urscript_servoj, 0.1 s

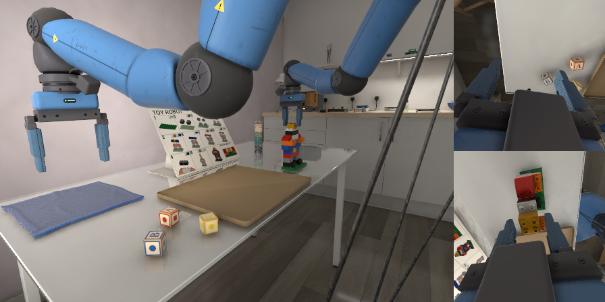R joints 28 30 80 0 -110 56, 543 -458 189, 0 0 -100, -99 -11 0, 50. L joints 20 19 96 0 -115 -20, 509 372 183, 0 0 -100, 0 -100 0, 94. Torso joints 714. Base. Camera -17 484 276, 70 -69 -19, -70 -71 -3
servoj([0.4823, 0.5174, 1.3950, -0.0010, -1.9133, 0.9792]) # right
rq_move(118) # right
servoj([0.3510, 0.3293, 1.6723, -0.0001, -2.0018, -0.3510]) # left
rq_move(0) # left
set_torso([0.714])
set_base([0.000, 0.000, 0.0000])

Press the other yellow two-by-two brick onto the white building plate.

servoj([0.4816, 0.5118, 1.4323, 0.0022, -1.9279, 0.9810]) # right
